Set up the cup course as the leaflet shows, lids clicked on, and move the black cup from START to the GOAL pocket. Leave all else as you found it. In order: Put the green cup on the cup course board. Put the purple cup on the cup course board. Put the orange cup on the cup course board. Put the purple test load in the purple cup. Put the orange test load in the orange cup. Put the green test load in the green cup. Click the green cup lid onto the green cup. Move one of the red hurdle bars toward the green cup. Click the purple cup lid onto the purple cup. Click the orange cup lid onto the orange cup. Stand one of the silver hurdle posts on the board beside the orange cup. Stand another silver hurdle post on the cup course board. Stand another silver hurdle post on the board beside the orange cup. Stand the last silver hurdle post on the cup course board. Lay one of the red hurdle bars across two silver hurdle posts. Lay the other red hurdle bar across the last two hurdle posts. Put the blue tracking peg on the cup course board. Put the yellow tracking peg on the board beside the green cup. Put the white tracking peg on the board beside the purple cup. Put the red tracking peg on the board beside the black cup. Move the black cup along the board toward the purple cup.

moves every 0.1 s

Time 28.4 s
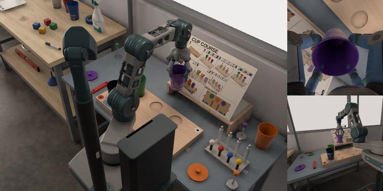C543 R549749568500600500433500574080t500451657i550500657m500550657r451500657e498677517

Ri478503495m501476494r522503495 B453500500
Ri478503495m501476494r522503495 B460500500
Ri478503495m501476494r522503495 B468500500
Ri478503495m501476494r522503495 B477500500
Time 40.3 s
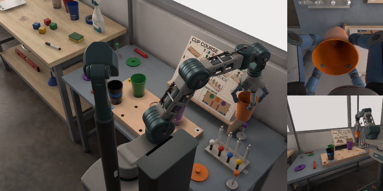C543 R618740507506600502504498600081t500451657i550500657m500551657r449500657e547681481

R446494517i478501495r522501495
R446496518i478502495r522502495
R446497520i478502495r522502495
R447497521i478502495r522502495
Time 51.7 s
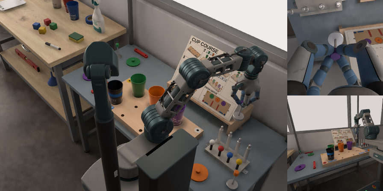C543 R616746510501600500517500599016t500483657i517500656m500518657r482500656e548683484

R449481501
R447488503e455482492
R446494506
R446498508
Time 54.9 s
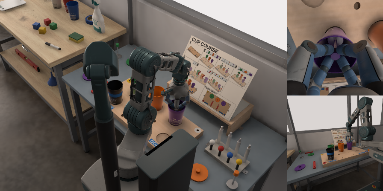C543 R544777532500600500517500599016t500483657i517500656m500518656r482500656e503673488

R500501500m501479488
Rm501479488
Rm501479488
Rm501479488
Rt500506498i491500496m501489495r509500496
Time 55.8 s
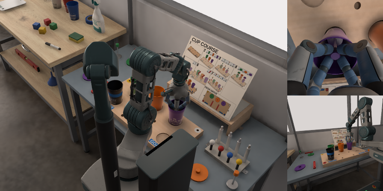C543 R544777532500600500517500599019t500481657i519500657m500520657r480500657e503673488

Rt500498500
R499501500i502500500m500503500r498500500
Rt500498500i502500500r497500500
Ri503500500
Rm500504500
Rm500504501r497500501
Rt500498500i504500501r497500501
Rm500504502r497500501
Rt500498501r497500501
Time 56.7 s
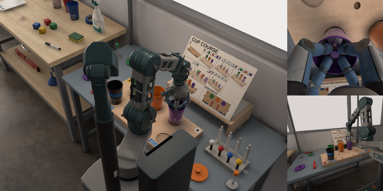C543 R544777533500600500517500599022t500480656i520500655m500521656r478500656e503673488

R500500500t500496502i506500503m500506503r495500502
R500490500t500499500i500500501m500499500r501500500
R501479499t500502499i497500499m500497499r504500499
R504469493t500501499i498500499m500497499r503500499
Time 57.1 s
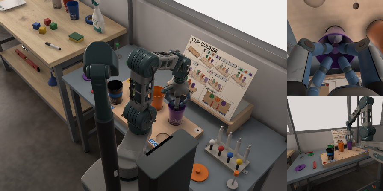C543 R544771532500600500517500599023t500479656i520500656m500521656r479500656e501672486

R509465486t500495500i505500500m500504500r496500500
R516472476t500490502i510500502m500509502r490500502
R523481466m500509502
R527493459t500495501i506500501m500506501r494500501
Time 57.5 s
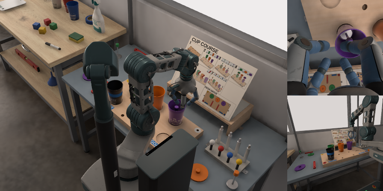C543 R552760521500600500517500599039t500471658i528500657m500529658r471500657e498672478

R529502455
R530507454
R530510454
R530511454
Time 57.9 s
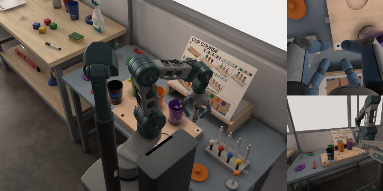C543 R564763501500600500517500599042t500470658i530500658m500530658r470500657e501673474

R530511454
R530511454
R529511455
R529511455
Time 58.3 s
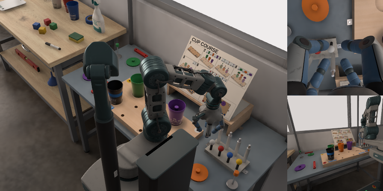C543 R576768481499600500517500599042t500470658i530500658m500530658r470500657e511672471

R530510455
R530510454
R530511454
R530511454
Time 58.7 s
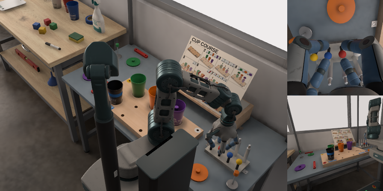C543 R589773462499600500517500599042t500470658i531500658m500530658r470500657e524672465

R530511455
R529511456
R527510458
R521508467
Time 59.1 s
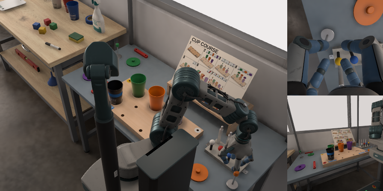C543 R601777443499600500517500599042t500470658i531500658m500530658r470500657e539674456

R514505478
R507502489
hold
hold
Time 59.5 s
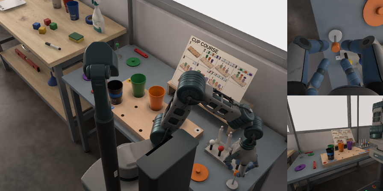C543 R603778439500600500517500599042t500470658i531500658m500530658r470500657e543675452

hold
R500507501t500505500i495500500m500495500r505500500
R501514501t500504499i494500498m500494498r506500498
R501516500t500504500i496500500m500496500r504500500
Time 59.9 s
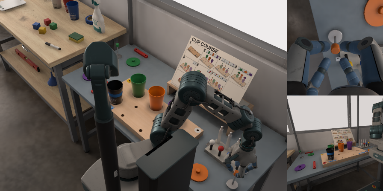C543 R604782439500600500517500599034t500473657i526500657m500526657r474500657e545676452

R500514500t500504499i494500498m500494498r506500498
R499511500t500504501i497500501m500497501r503500501
R499509500t500506500i494500500m500495500r505500500
R500505500t500505498i493500498m500493498r507500498
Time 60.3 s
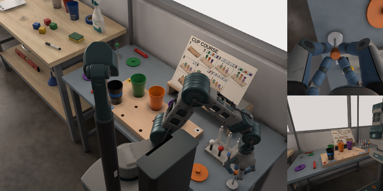C543 R603787439500600500517500599024t500479657i522500657m500522657r478500657e548677452

Rt500504500i497500501m500497501r503500501
Rt500504501i497500501m500497501r503500501
Ri503500501m500502501r497500501
Rt500502498i495500497m500495497r504500497
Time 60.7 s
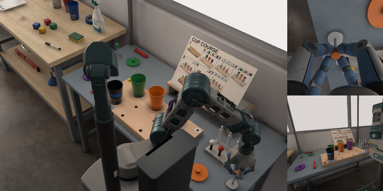C543 R603787439500600500517500599020t500482658i520500658m500521658r480500657e548677452

Rt500506495i487500493m500487493r513500493
Rt500511493i480500490m500479489r519500490
Rt500511494m500480489r518500491
hold
hold
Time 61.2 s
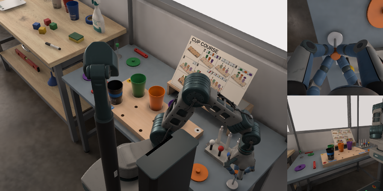C543 R603787439500600500517500599016t500483656i517500656m500518656r482500656e548677452

R500488500
R500475500
R500461500
R500452500e478492500
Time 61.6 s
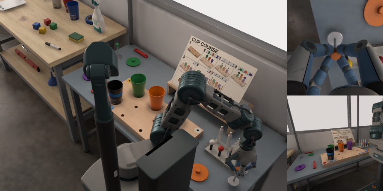C543 R603778439500600500517500599016t500483656i517500656m500518656r482500656e543675453

R500447500
R500447500
R500447500
R500450500
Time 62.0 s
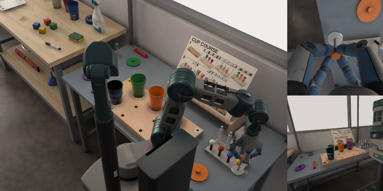C543 R604755439501600500517500599016t500483656i517500656m500518656r482500656e534673453

R500460500
R500472500
R500486500
R500495500
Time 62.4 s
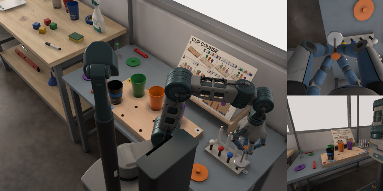C543 R603743439500600500517500599016t500483656i517500656m500518656r482500656e533673453

hold
hold
hold
B504500500
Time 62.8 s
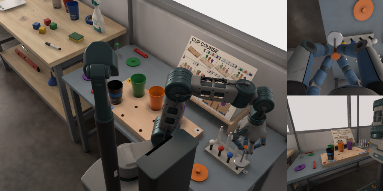C543 R603743439500600500517500599016t500483656i517500656m500518656r482500656e533673453

B510500500
B517500500
B524500499
B531500499
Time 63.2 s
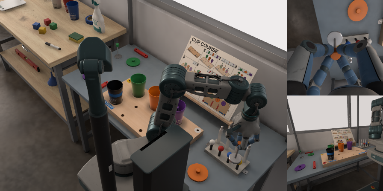C543 R598743446500600500517500599016t500483656i517500656m500518656r482500656e528673459

B537500499
B543500499
B549500499
B554500499
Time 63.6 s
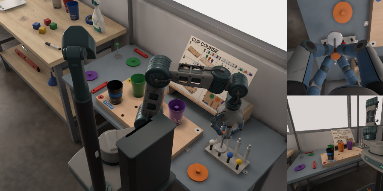C543 R584743460500600500517500598016t500483656i517500656m500518656r482500656e515673473

B558500499
Ri483501491m500480489r516501492 B561500499
B564500499
B567500498
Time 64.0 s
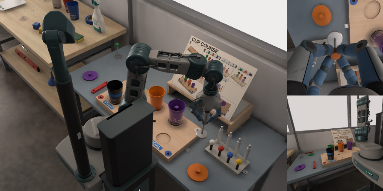C543 R565743481500600500518500598016t500483656i517500656m500518656r482500656e497673493

B569500498
B570500498
Ri483501491r516501492 B570500498
Ri483501491r516501492 B569500498
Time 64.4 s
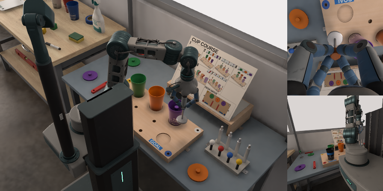C543 R545743504500600500518500598016t500483656i517500656m500518656r482500656e477673516

Ri483501491r516501492 B568500499
Ri483501491r516501492 B567500499
Ri483501491r516501492 B564500499
Ri483501491r516501492 B560500499
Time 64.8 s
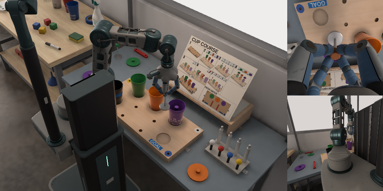C543 R525743526500600500518500598016t500483656i517500656m500518656r482500656e457673538

Ri483501491r516501492 B556500499
Ri483501491r516501492 B552500498
Ri483501491r516501492 B547500499
Ri483502491r516502492 B541500499
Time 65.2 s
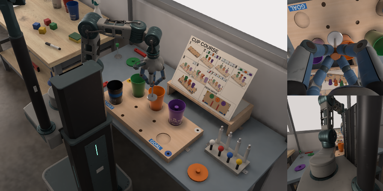C543 R510743542500600500519500598016t500483656i517500656m500518656r482500656e442673556

Ri483502491m500480488r516502491 B535500499
Ri483502491r516502491 B528500499
Ri483502491r516502491 B521500500
Ri483502491r516502492 B515500500
